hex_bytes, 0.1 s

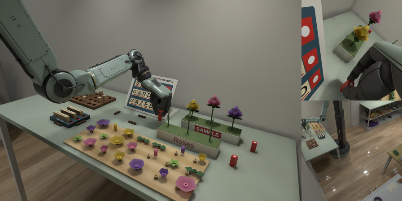R 56 386 808, 3 100 -1, 90 -3 -44, 2, tips 19 41 148, 21 70 150, 8 53 77, -13 51 68. Camera 445, 1 38 93, 100 -3 0

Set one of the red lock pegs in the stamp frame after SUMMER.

7E17517DC7F7813736FFF800800800800800800800800800800800800
